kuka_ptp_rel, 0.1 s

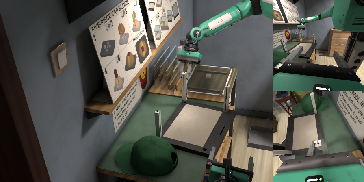R joints 82 62 -98 103 -62 46 -56, 578 -231 974, 12 66 -74, 99 -17 0, 20. L joints 38 97 -84 118 -1 67 -145, 300 329 1013, 0 -100 -5, -99 1 -15, 110. Torso joints 694. Base. Camera 250 1222 1810, 32 -79 -52, -94 -32 -9

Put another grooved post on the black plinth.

R: PTP_REL {A1 -0.06, A2 -0.09, A3 0.02, A4 -0.13, A5 0.02, A6 0.00, A7 -0.06}
R: GRIP(0.0)
